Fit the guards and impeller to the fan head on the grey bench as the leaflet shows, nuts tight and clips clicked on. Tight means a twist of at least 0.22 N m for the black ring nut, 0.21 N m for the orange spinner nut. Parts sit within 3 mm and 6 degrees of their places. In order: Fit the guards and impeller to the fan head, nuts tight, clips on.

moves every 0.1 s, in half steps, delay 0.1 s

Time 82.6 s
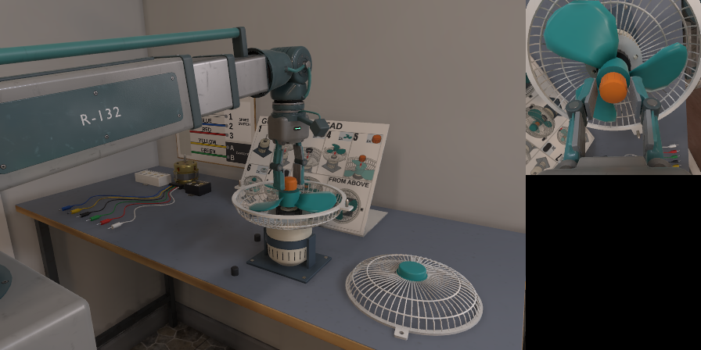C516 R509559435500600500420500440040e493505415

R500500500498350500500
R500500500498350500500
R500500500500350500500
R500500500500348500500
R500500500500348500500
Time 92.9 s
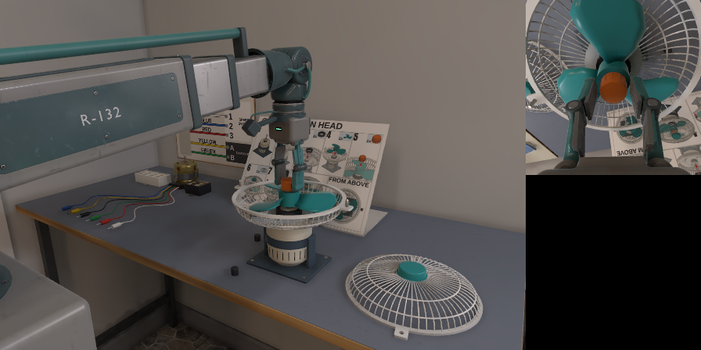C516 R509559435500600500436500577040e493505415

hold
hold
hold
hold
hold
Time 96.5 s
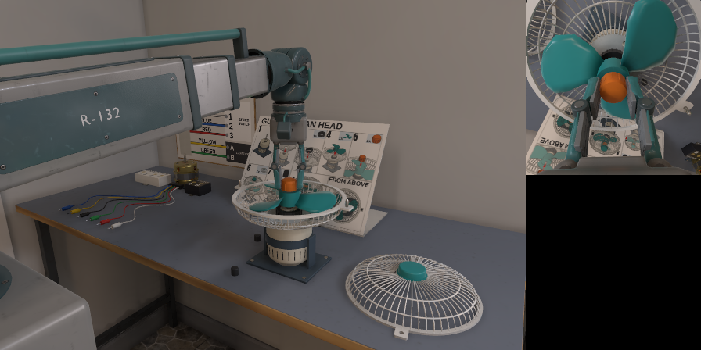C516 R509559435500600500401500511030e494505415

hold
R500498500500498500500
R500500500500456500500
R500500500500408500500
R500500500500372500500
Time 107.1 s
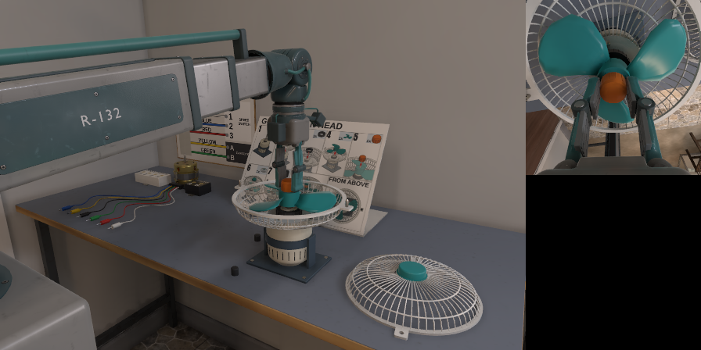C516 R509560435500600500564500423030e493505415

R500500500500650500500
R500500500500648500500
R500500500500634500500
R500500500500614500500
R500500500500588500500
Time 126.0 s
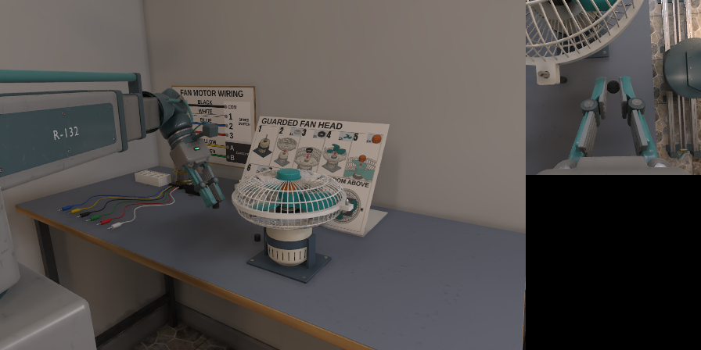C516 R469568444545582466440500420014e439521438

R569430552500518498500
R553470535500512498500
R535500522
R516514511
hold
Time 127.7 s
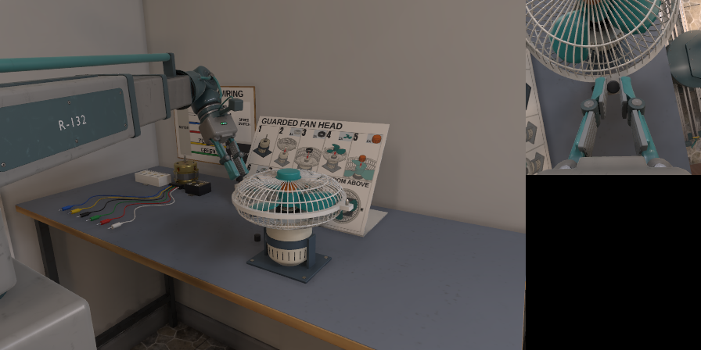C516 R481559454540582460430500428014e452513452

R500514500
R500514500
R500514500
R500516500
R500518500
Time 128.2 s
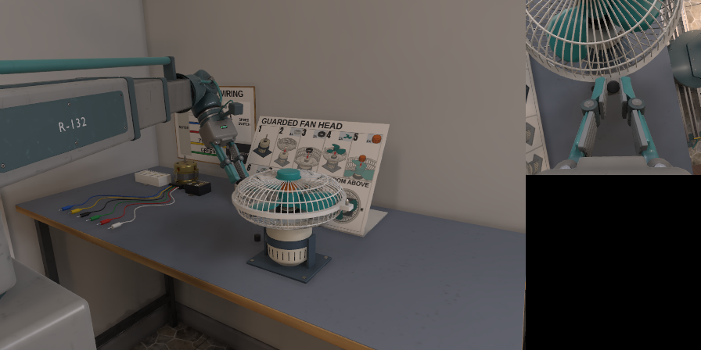C516 R481561454541582460430500428014e452515452

R500520500502500502500
hold
R500516500
R500512500
R500508500
R500504500
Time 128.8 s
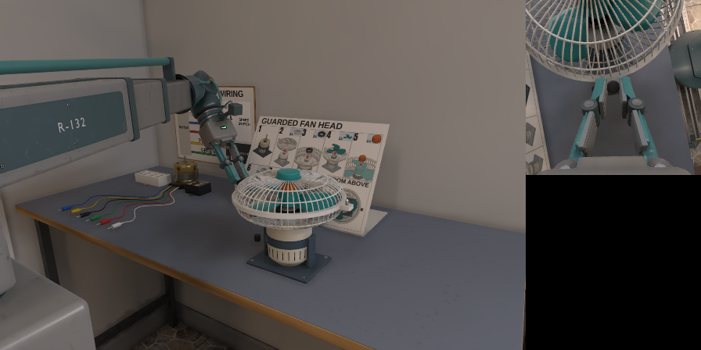C516 R481561454541582461430501428014e451515452

R500500500
R500498500
R500496500
hold
hold
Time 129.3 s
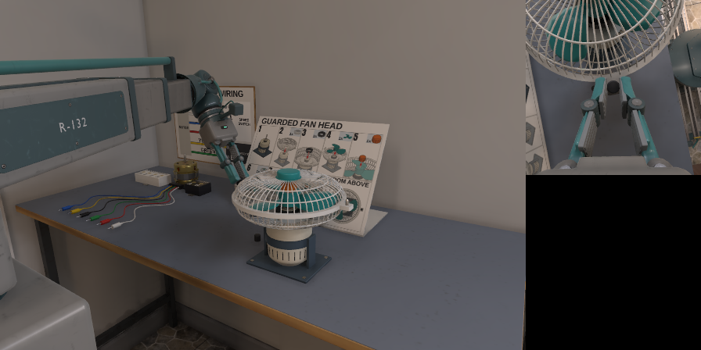C516 R481561454540583461430500428014e452515452

hold
R500498500500500500510
R500500500
hold
hold
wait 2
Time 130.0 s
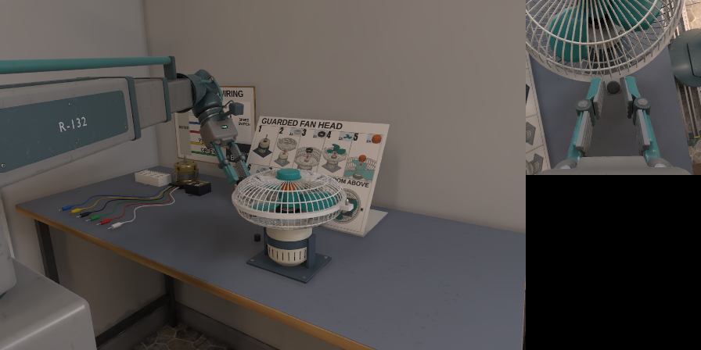C516 R481561454540583461430500428024e452514452

R491484507
R485474518
R484482538
R489508553502500502505
R502550565505502507500
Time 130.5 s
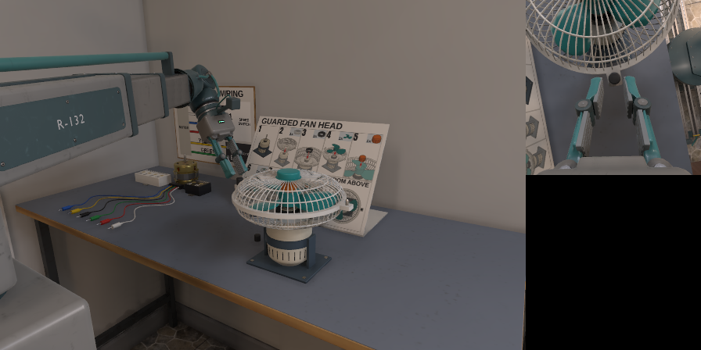C516 R479558456540583461430500428024e450512454

R514584567509502509500
R524612552512502512500
R531626533514500512500
R535628508514500512500
R536620492512500512500
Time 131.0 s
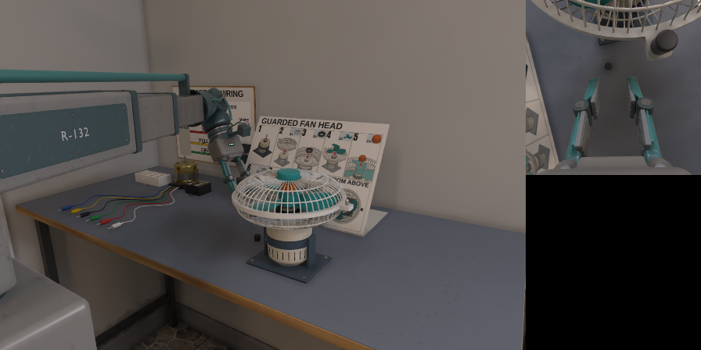C516 R483577468534588466430500429029e456524463

R529596484
R521570485
R512538490
hold
hold
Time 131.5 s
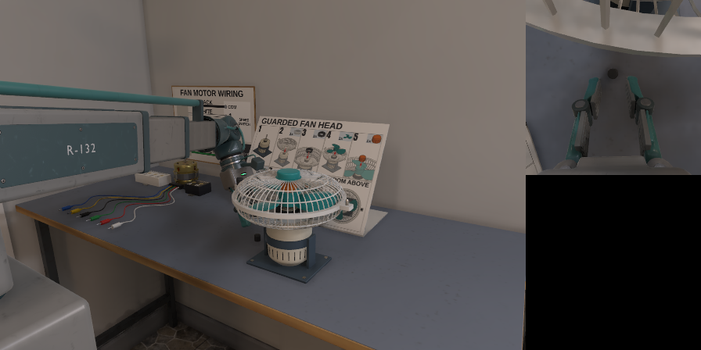C516 R487593466530590470430500429029e463538459

R500502500
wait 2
R507518493
R512536488
R517546484
R514542486
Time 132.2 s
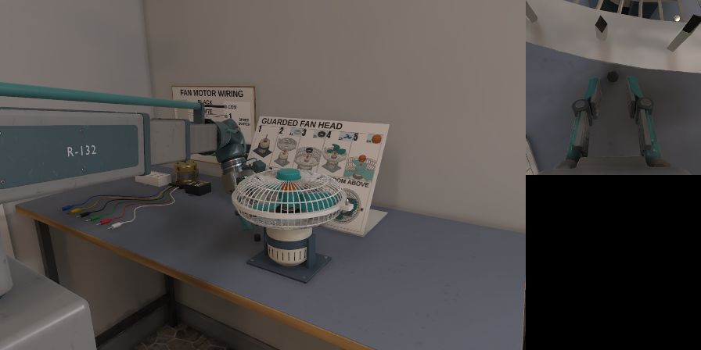C516 R488596465530590470430500429029e463540458

R509526491
R505514495
R502504498502500500500
R500500500502500500470
hold
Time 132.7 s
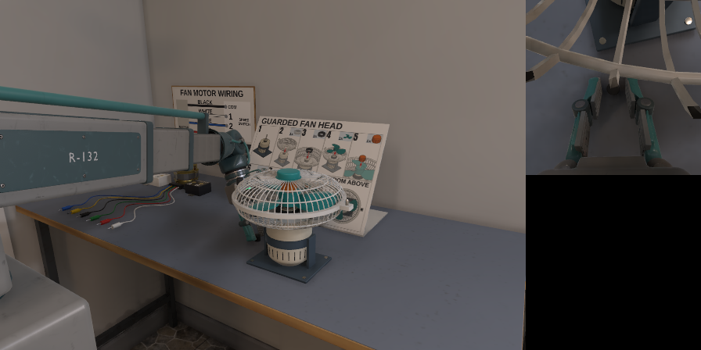C516 R490601463530591470430500429029e465545457

hold
R500500500
hold
hold
hold
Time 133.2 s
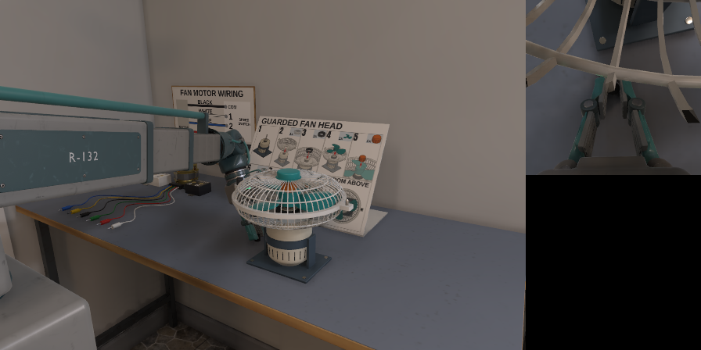C516 R490601463530591471430500429015e465545456

hold
R493476507
R488448512
R481404517500498500500
R481372519500496500500
R483344516500494500500
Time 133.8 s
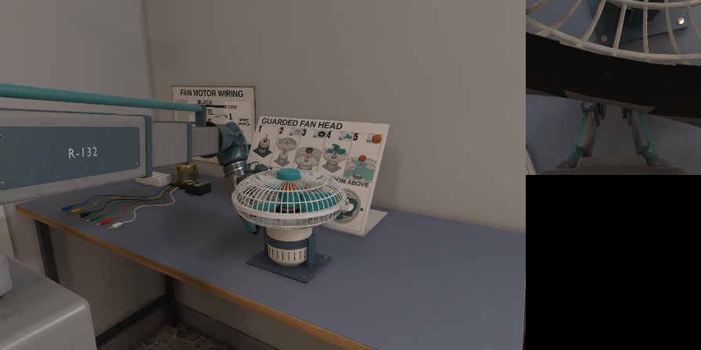C516 R489594464530591471430500429014e464539457

R491330509498492500500
R503324496498492500500
R520328479498492500500
R548350451500492500500
R575378423500492500500
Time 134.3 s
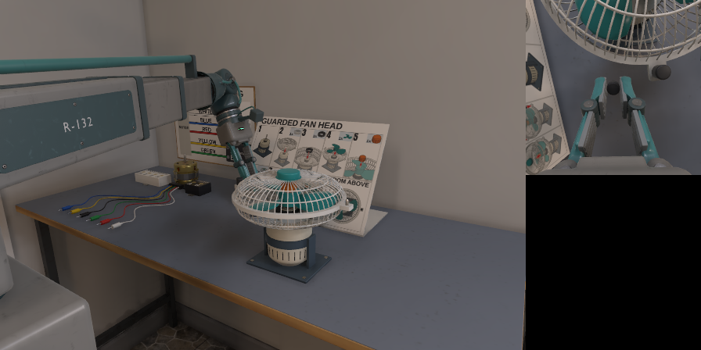C516 R487561466531591472434500425014e462511458

R599418399498492500500
R614452383498492498500
R624478374498490498500
R626494370500490498500
R626504370500490500500
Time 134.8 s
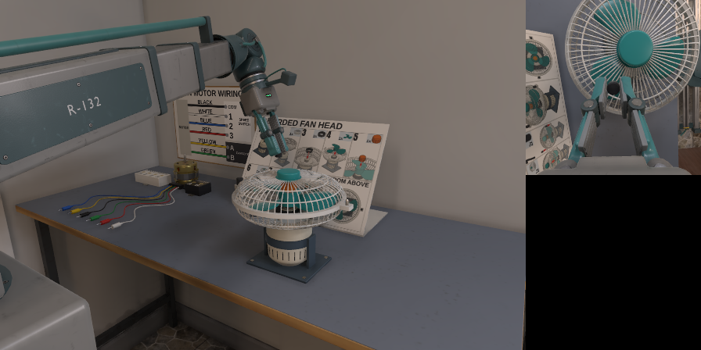C516 R506544447533591474438500422014e477497439

R624514372500492500500
R612536382498494498500
R595558400498494498500
R566568432
R539564462
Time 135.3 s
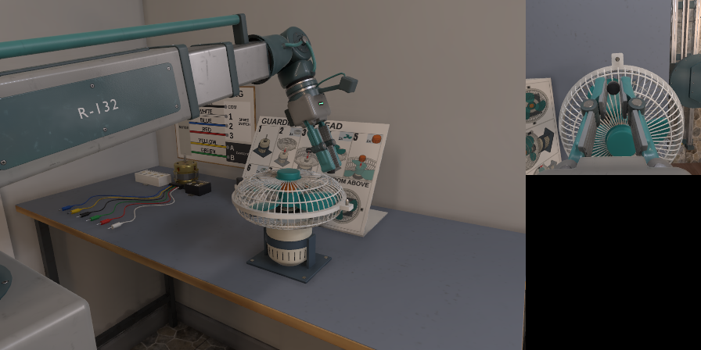C516 R530548422534591476442500418014e495500416

R517544484
hold
hold
hold
hold
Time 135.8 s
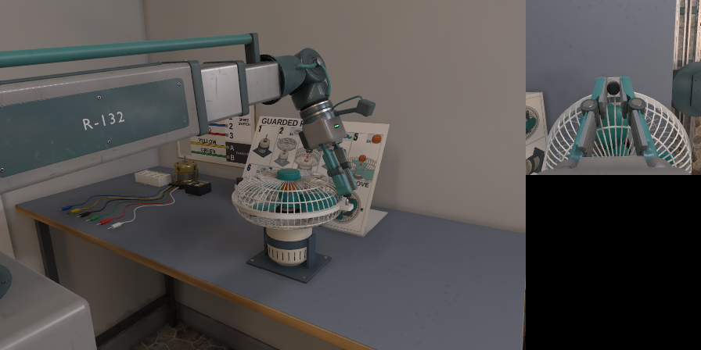C516 R535557417535591476443500418014e498508412

hold
R500502500
R500506500502500500500
R500510500
R498512500
R498512500
R500512500
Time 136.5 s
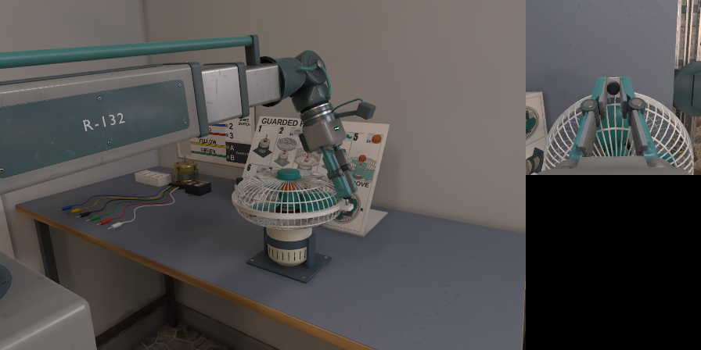C516 R535558417535591477443501418014e498509412

R500512500
R500514502
R500514502
R500514502
R500514502
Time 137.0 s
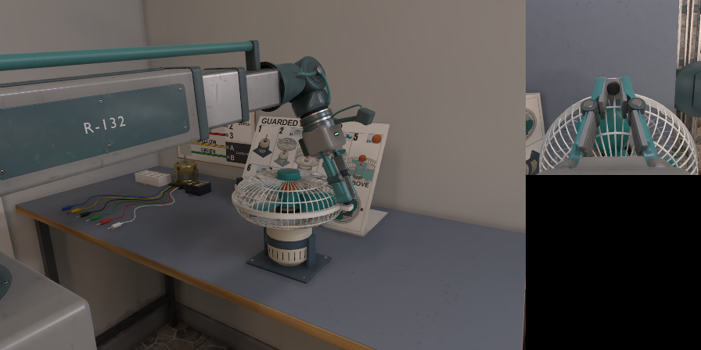C516 R535561417535591477443501418014e498511412

R500516500
R500520502
R500522502
hold
R500518502
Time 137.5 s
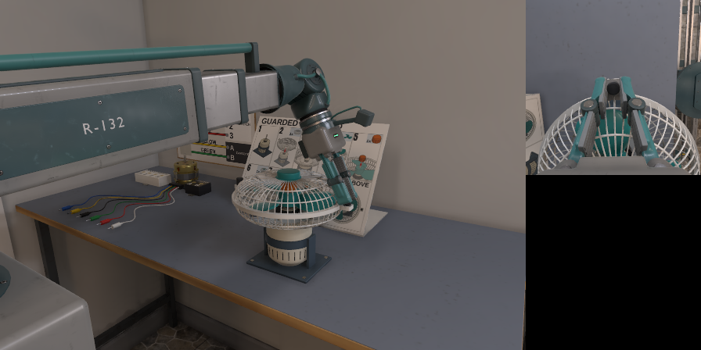C516 R535561417536590476443501418014e498511412

R500514502
R500510502
R500506502
R500502502
R500500502
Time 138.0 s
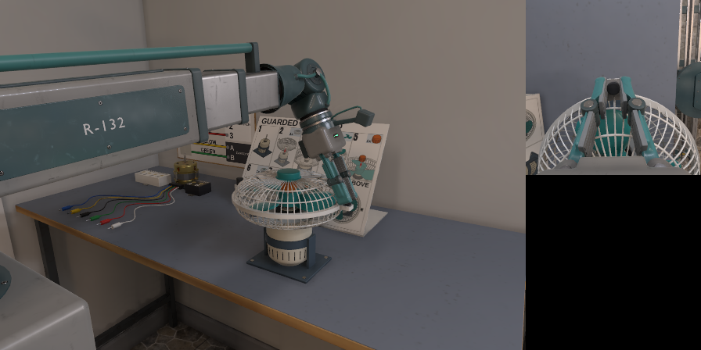C516 R535561417535590476443501418014e498511412

R498498502
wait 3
R498498502500500500510
R498500502
hold
hold
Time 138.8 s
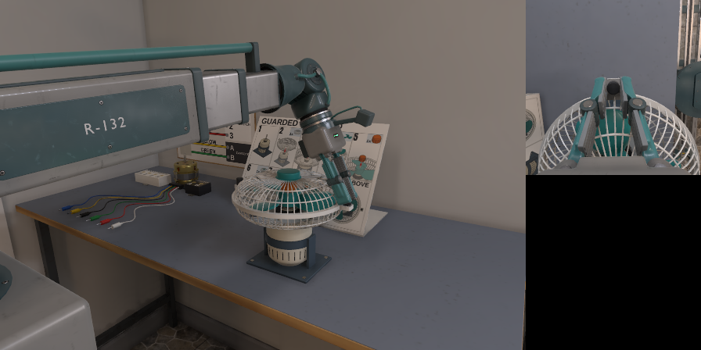C516 R535561417535591476443501418019e498511412

hold
hold
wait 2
R493476505
R486448510501500504500
R491408507510500516500
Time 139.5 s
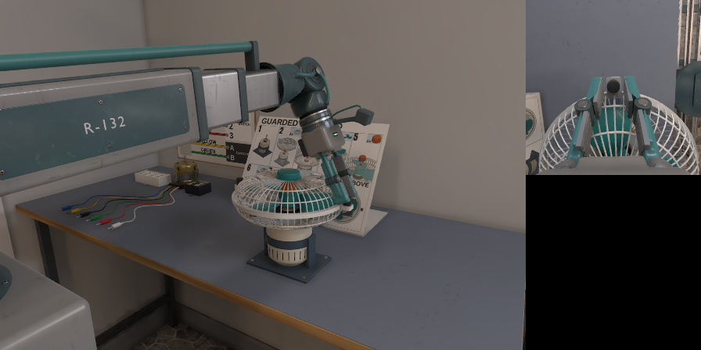C516 R534560418535591477443501418025e498511412

R502386498518500529525
R513390492521500532500
R516414488518500527500
R509448491
hold
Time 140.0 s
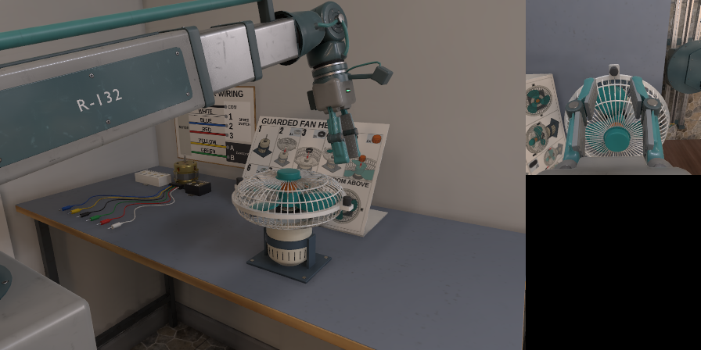C516 R535540417519597487443500418046e505492408

hold
hold
hold
hold
hold
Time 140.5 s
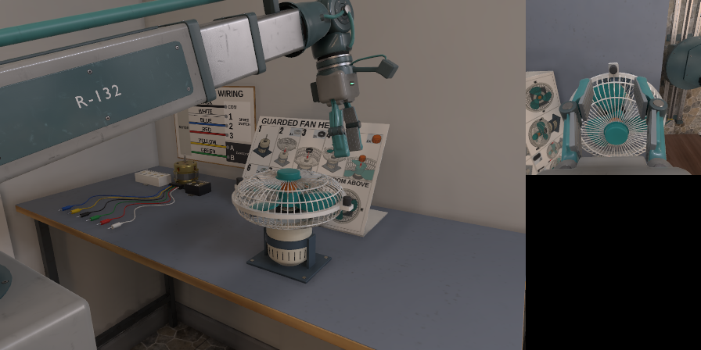C516 R535538417518598488443500418050e508488407

hold
hold
hold
hold
hold
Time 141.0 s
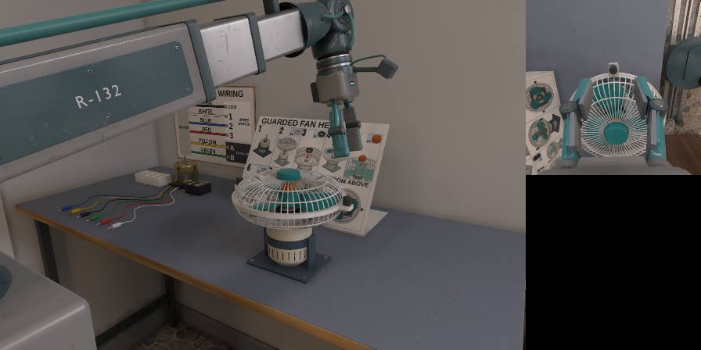C516 R535538417518598488443500418050e508489407

done
